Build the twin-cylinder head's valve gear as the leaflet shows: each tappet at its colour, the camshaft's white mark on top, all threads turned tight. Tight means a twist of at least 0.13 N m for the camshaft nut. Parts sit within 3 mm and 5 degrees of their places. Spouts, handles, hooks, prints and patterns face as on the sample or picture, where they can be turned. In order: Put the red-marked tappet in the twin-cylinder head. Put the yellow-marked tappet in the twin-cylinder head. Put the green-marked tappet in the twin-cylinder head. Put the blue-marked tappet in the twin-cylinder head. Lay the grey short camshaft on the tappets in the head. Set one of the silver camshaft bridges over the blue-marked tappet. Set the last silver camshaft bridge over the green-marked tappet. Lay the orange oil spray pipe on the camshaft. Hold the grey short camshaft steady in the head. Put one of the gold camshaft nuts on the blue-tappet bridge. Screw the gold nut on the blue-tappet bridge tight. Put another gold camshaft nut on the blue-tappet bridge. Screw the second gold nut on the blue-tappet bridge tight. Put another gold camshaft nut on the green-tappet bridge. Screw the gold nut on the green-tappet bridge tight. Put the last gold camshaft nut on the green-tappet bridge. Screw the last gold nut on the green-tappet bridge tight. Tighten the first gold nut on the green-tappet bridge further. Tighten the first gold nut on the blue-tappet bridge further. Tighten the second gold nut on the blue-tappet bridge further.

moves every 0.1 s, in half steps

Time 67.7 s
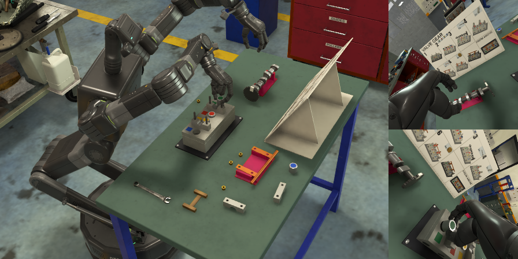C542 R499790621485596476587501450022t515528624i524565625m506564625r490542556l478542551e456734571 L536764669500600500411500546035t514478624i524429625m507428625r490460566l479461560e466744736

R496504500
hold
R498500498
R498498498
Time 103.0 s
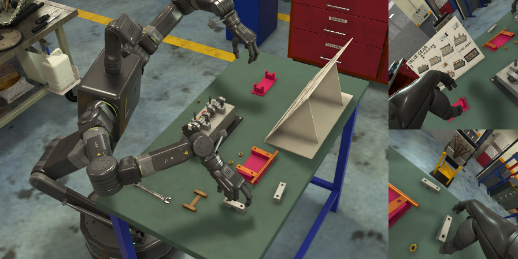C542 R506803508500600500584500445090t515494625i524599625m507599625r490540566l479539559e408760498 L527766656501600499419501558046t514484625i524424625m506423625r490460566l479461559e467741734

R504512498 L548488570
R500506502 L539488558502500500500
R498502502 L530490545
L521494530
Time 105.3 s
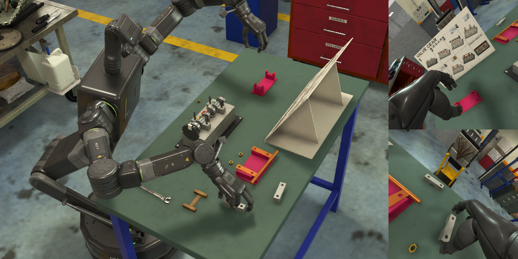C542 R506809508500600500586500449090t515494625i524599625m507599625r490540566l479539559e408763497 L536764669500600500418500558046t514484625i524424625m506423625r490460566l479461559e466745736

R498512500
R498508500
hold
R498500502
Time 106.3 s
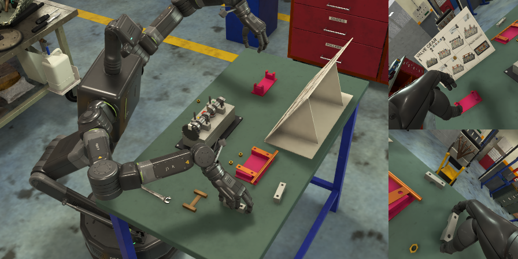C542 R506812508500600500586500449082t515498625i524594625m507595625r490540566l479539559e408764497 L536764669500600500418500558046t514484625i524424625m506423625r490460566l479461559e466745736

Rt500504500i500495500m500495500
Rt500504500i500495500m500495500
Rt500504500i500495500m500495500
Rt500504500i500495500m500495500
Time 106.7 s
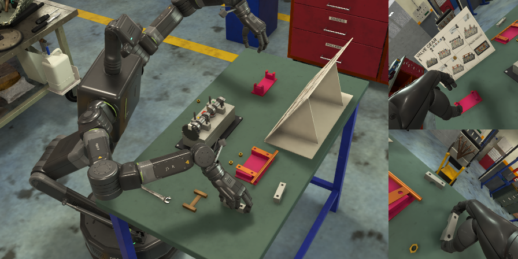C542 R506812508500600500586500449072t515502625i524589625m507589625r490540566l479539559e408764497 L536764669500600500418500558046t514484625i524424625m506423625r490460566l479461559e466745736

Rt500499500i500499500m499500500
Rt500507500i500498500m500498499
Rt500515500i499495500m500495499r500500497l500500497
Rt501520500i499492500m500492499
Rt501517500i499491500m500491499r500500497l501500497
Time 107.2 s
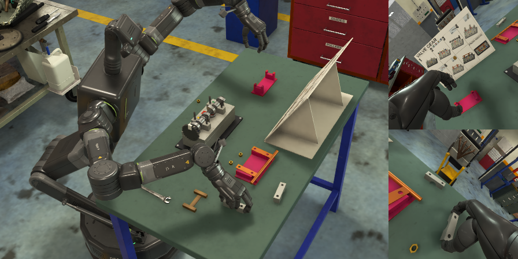C542 R506812508500600500586500449070t515504624i524588625m507589625r490540563l479539557e408764497 L536764669500600500418500558046t514484625i524424625m506423625r490460566l479461559e466745736

Rt501518500i500489500m500489499r500500497l501501498
Rl501501498
Rr500500497l500500498
Rr500501497l500500498
R498494500
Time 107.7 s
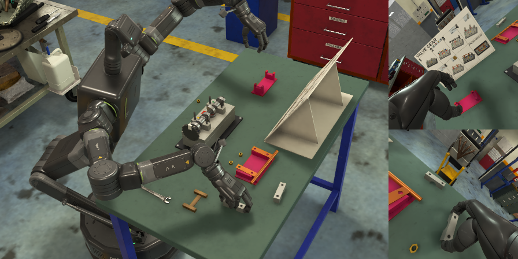C542 R506812508500600500586500449069t515503625i524587625m507588625r490540559l479540554e408764497 L536764669500600500418500558046t514484625i524424625m506423625r490460566l479461559e466745736

R498486502i499491500m499491499r500501498l500501498
R497474506
R492462523e504478504
R486452545r500501498l500501499
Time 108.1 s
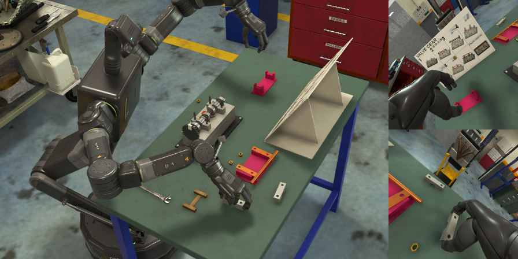C542 R505807510500600501586500449069t515503625i524587625m506588625r490541558l478541552e408762497 L536764669500600500418500558046t514484625i524424625m506423625r490460566l479461559e466745736

R478444566
R475444580
R475444584500502500500r499502499
R474444586
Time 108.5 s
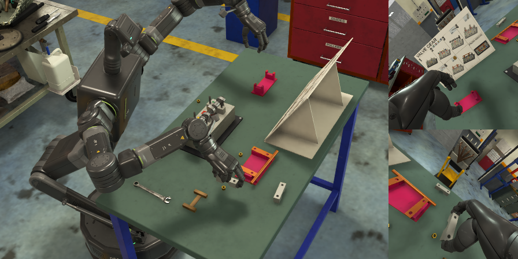C542 R501796525501600500586500449069t515503625i524587625m506588625r490542556l478542551e410756499 L536764669500600500418500558046t514484625i524424625m506423625r490460566l479461559e466744736

R473446584502502500500e521462518
R473446584 Le498494498
R473446584
R472444586
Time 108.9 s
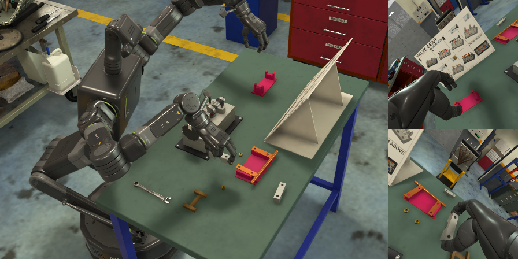C542 R495785543501600501585500448069t515503625i524587625m506588625r489543556l478542551e414748503 L536764669500600500418500558046t514484625i524424625m506423625r490460566l479461559e466744736

R473448584502502500500
R475450584
R472456588
R470464594e534450547
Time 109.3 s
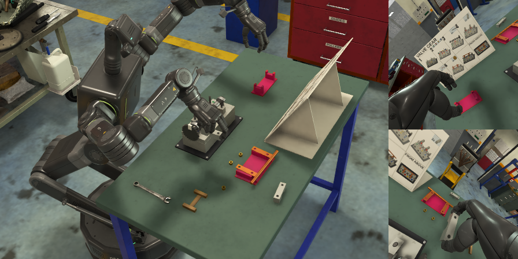C542 R489775561501600501585500447069t515503625i524587625m506588625r489543556l478542551e421739511 L536764669500600500418500558046t514484625i524424625m506423625r490460566l479461559e466744736

R470476596500502500500e536452551
R470486596e539458556
R472494588e536466551
R475496578502500500500e530468551
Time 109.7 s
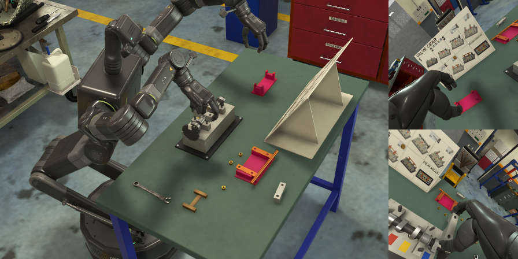C542 R483772581501600501584500446069t515503625i524587625m506588625r489543556l478542551e429730522 L536764669500600500418500558046t514484625i524424625m506423625r490460566l479461559e466744736

R479500560
R482504543502502500500
R490512523
R495516508
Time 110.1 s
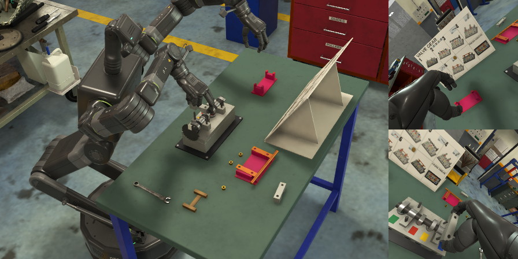C542 R480773592501600502584500445069t515503625i524587625m506588625r489543556l478542551e433726529 L536764669500600500418500558046t514484625i524424625m506423625r490460566l479461559e466744736

R498514498
R498508496
R498504498
R496504500
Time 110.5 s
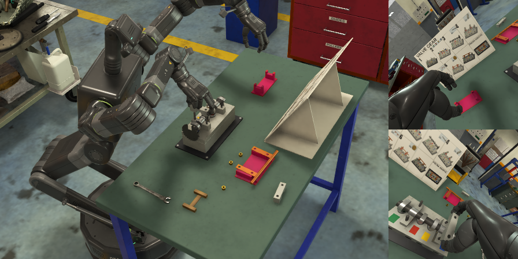C542 R480776591501600502584500445069t515503625i524587625m506588625r489543556l478542551e433728529 L536764669500600500418500558046t514484625i524424625m506423625r490460566l479461559e466744736

hold
R498500498
hold
hold
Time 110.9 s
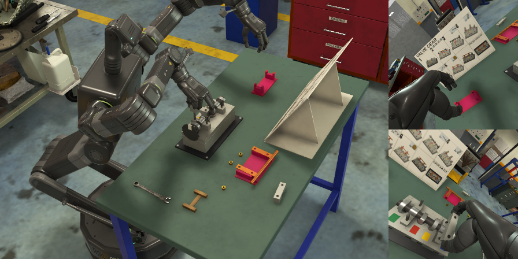C542 R480776591501600502584501445069t515503625i524587625m506588625r489543556l478542551e434728529 L536764669500600500418500558046t514484625i524424625m506423625r490460566l479461559e466744736

hold
hold
hold
R496498498
R496498496
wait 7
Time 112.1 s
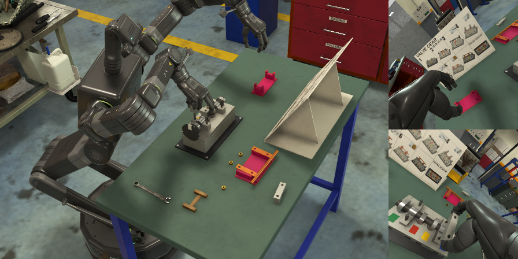C542 R480776591501600502584501445069t515503625i524587625m506588625r489543556l478542551e433728528 L536764669500600500418500558046t514484625i524424625m506423625r490460566l479461559e466744736

R496502500
hold
R498502498
R498504498
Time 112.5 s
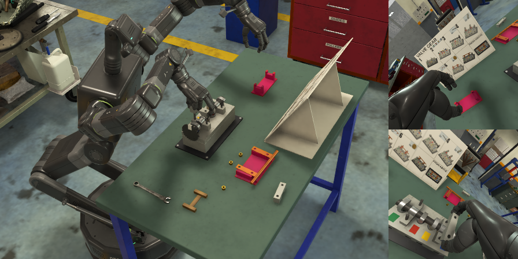C542 R480777591501600502584501445069t515503625i524587625m506588625r489543556l478542551e434728528 L536764669500600500418500558046t514484625i524424625m506423625r490460566l479461559e466744736

R498506498
R498506498
R498506498
hold
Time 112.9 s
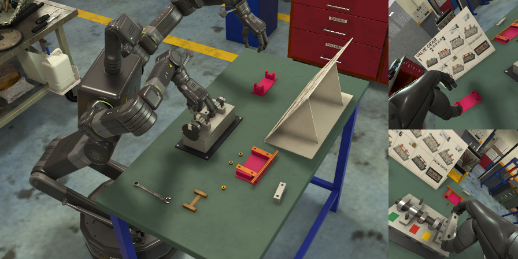C542 R480779591501600502584501445069t515503625i524587625m506588625r489543556l478542551e434729528 L536764669500600500418500558046t514484625i524424625m506423625r490460566l479461559e466744736

hold
R496498500
hold
R496500500
R496506500
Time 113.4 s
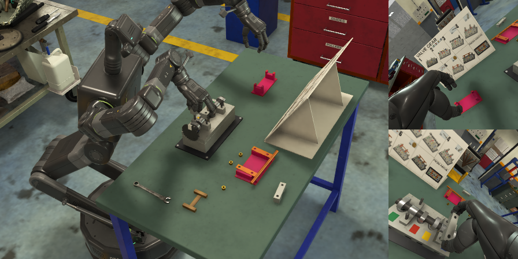C542 R480779591501600502584500445069t515503625i524588625m506588625r489543556l478542551e434729528 L536764669500600500418500558046t514484625i524424625m506423625r490460566l479461559e466744736

R496512500
R498520500
R498526500
R496524498
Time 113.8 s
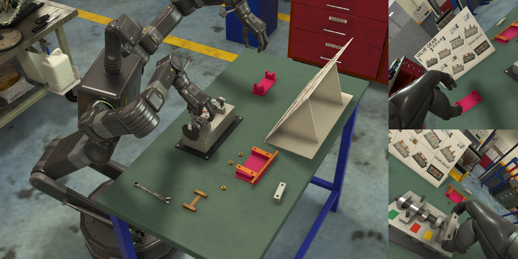C542 R480784591501600502584500445069t515503625i524588625m506588625r489543556l478542551e436731528 L536764669500600500418500558046t514484625i524424625m506423625r490460566l479461559e466744736

R496518498
R496512500
R498506500
hold
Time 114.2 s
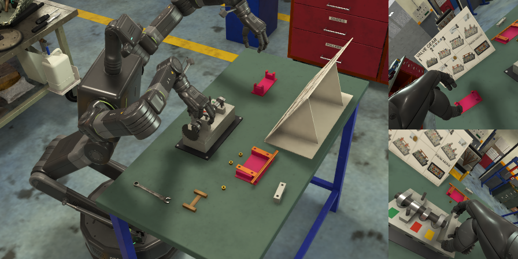C542 R480787591501600502584501445069t515503625i524588625m506588625r489543556l478542551e437732528 L536764669500600500418500558046t514484625i524424625m506423625r490460566l479461559e466744736

hold
hold
hold
hold
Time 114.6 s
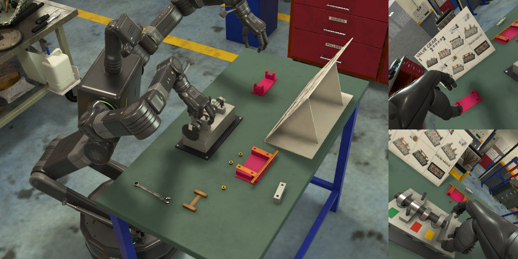C542 R480787591501600502584501445069t515503625i524588625m506588625r489543556l478542551e437732528 L536764669500600500418500558046t514484625i524424625m506423625r490460566l479461559e466744736

hold
hold
hold
Rt500515500i499492500m500493500
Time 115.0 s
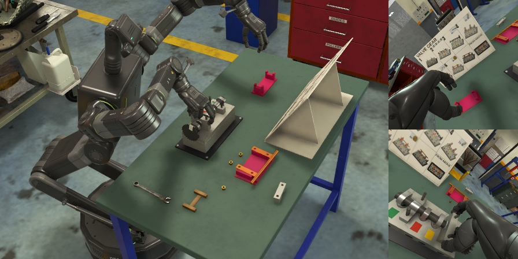C542 R480787591501600502584500445069t515503625i524588625m506588625r489543556l478542551e437732528 L536764669500600500418500558046t514484625i524424625m506423625r490460566l479461559e466744736

Rt500506500i500497500m500497500
R496496500t500499500i500501500m500501500
R496494500t500499500i500501500
R498486498t500498500i500502500m500501500
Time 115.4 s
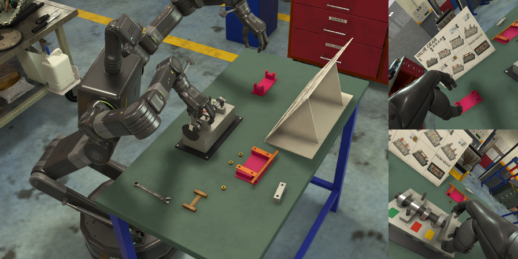C542 R480786591501600502584501445073t515502624i524590625m506590625r489543556l478542551e436732528 L536764669500600500418500558046t514484625i524424625m506423625r490460566l479461559e466744736

R498478496500498500500t500498500i500502500m500502500
R505464490498494502500t500495500i500506500m500506500r500499501l500500501
R516456481498488502500t500493500i500508500m500509500r500498504l501498503e481492488
R531464465496478502500t500495500r500499503l501497504
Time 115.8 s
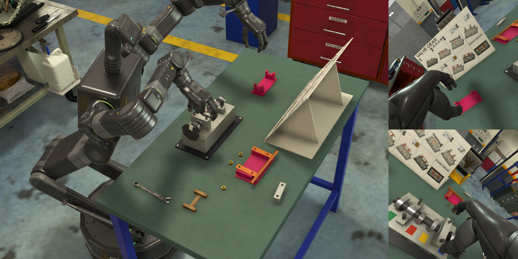C542 R483778589500600501587501451087t515495624i524597625m506597625r490542558l478541553e434730526 L536764669500600500418500558046t514484625i524424625m506423625r490460566l479461559e466744736

R543482449494468503500t500498500r500498506l500499504
R547500442492464503500i500501500r500500504l500500503
R549508442492464501500r500500504l500500503
R549514442492464501500r500500502
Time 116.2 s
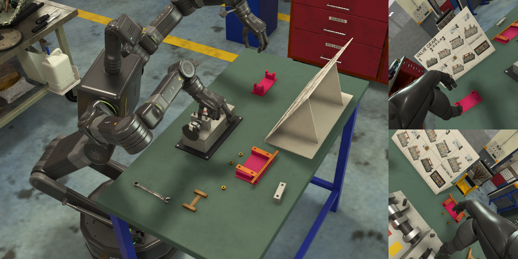C542 R494779577498600495597501475090t515494624i524599625m506599625r490541563l478540557e430737518 L536764669500600500418500558046t514484625i524424625m506423625r490460566l479461559e466744736

R549520444492464501500r500500502l501500502
R549522444492464499500r500500502e486536471
R547522442492462499500r500500502l501500501e488532477
R547520442490462499500
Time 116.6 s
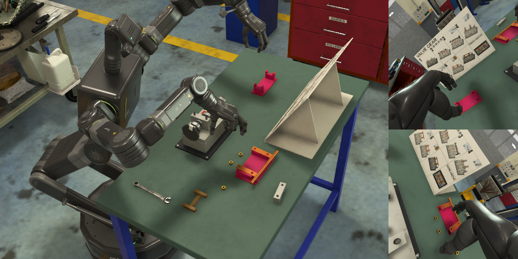C542 R504784564499599488600501502090t515494624i524599625m506599625r490541565l479540559e428745512 L536764669500600500418500558046t514484625i524424625m506423625r490460566l479461559e466744736

R547522444492464499500r500499501
R549520444492464497500
R547520444492464495500
R547520446492464495500
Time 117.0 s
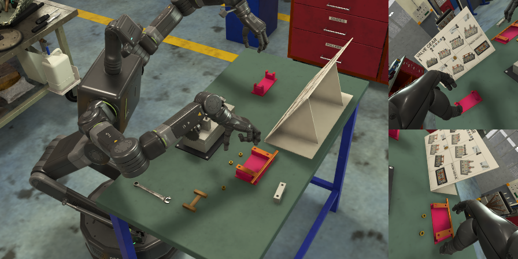C542 R516788552505598483596500528090t515494624i524599625m506599625r490540566l479539559e427752508 L536764669500600500418500558046t514484625i524424625m506423625r490460566l479461559e466744736

R547522444490462495500
R547522444490462495500
R547522442492464495500e516524503
R547520442492464495500e519522508
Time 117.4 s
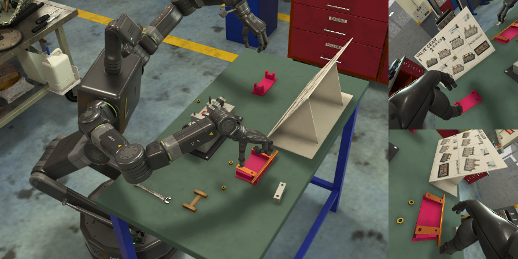C542 R527794540512597480585500552090t515494624i524599625m506599625r490540566l479539559e429759508 L536764669500600500418500558046t514484625i524424625m506423625r490460566l479461559e466744736

R545520444492464495500e527524512
R547522446493462493500
R547522444493462493500
R545520446493466493500
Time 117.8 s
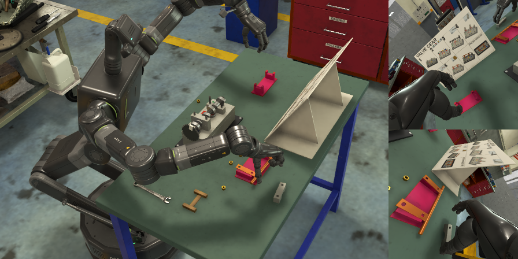C542 R537798528521596480568500573090t515494624i524599625m506599625r490540566l479539559e436764511 L536764669500600500418500558046t514484625i524424625m506423625r490460566l479461559e466744736

R538520451495470494500
R532522461497474494500
R523522472496480496500
R509516485
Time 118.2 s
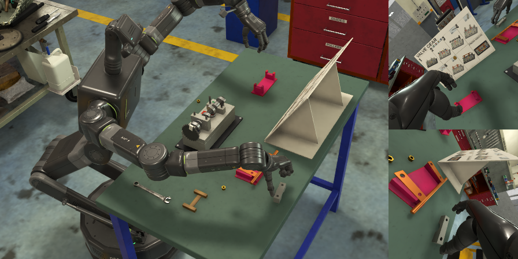C542 R544804521528594482555500584090t515494624i524599625m506599625r490540566l479539559e445768519 L536764669500600500418500558046t514484625i524424625m506423625r490460566l479461559e466744736

R500510496
R496504498
R498504500
R498502500
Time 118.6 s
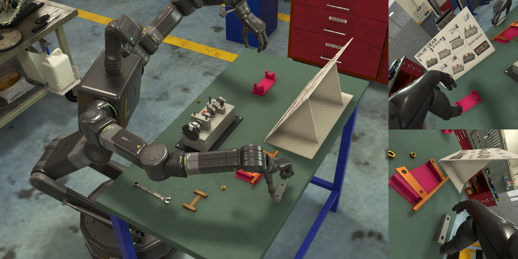C542 R544805521528594481555500584090t515494624i524599625m506599625r490540566l479539559e445769519 L536764669500600500418500558046t514484625i524424625m506423625r490460566l479461559e466744736

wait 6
R498498502
hold
hold
hold
R496498500500496498500
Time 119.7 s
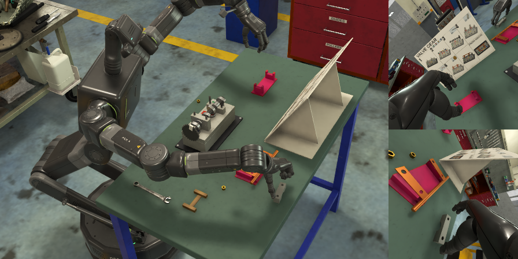C542 R545805521528594481555500584090t515494624i524599625m506599625r490540566l479539559e445770519 L536764669500600500418500558046t514484625i524424625m506423625r490460566l479461559e466744736

R496502500500492498500
R496506498500486500500
R496510498500482500500
R498514498500486500500
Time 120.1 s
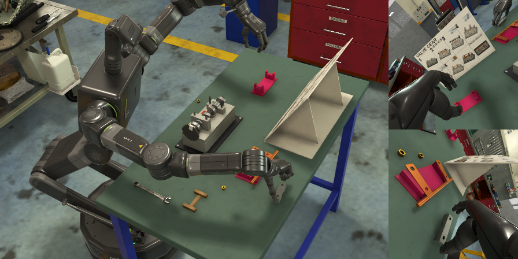C542 R544807520530594485546500589090t515494624i524599625m506599625r490540566l479539559e447771521 L536764669500600500418500558046t514484625i524424625m506423625r490460566l479461559e466744736

R496518498500490500500
R496516500
R496514500
R498512500
